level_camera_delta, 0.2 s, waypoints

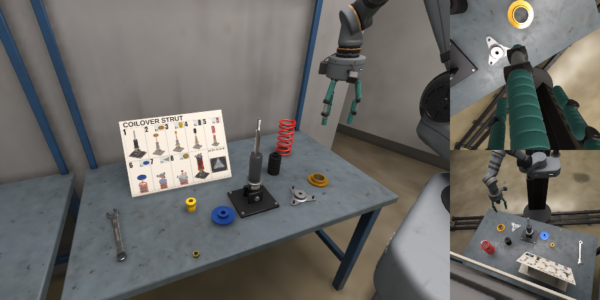R 372 317 738, 4 100 0, 84 -4 54, 82. Base. Camera 646, 0 52 86, 100 0 0

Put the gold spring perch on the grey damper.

R504550514502511496501
